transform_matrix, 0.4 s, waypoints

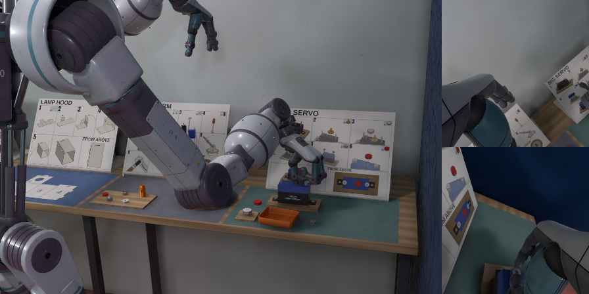R 685 -441 80, -1 1 -100, -19 -98 -1, 3, tips 24 40 133, 27 73 135, 8 54 93. L 636 -94 513, 0 0 -100, -100 0 0, 119, tips 21 14 152, 30 -130 154, 6 -130 154. Base. Camera -727 -1016 704, 80 51 -31, 52 -85 -5
right matrix: 0.982 -0.187 -0.011 0.685 -0.187 -0.982 0.009 -0.441 -0.012 -0.007 -1.000 0.080; gripper: 0.003; thumb: 0.024 0.040 0.133; index: 0.027 0.073 0.135; middle: 0.008 0.054 0.093
left matrix: -0.001 -1.000 -0.001 0.636 -1.000 0.001 0.001 -0.094 -0.001 0.001 -1.000 0.513; gripper: 0.119; thumb: 0.021 0.014 0.152; index: 0.030 -0.130 0.154; middle: 0.006 -0.130 0.154
base: 0.000 0.000 0.000

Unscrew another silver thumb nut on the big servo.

right matrix: 0.995 0.102 -0.006 0.686 0.102 -0.995 0.011 -0.443 -0.005 -0.011 -1.000 0.080; gripper: 0.000; thumb: 0.025 0.042 0.132; index: 0.027 0.069 0.134; middle: 0.008 0.054 0.088
left matrix: 0.000 -1.000 0.000 0.636 -1.000 0.000 0.001 -0.094 -0.001 0.000 -1.000 0.513
base: 0.000 0.000 -0.001
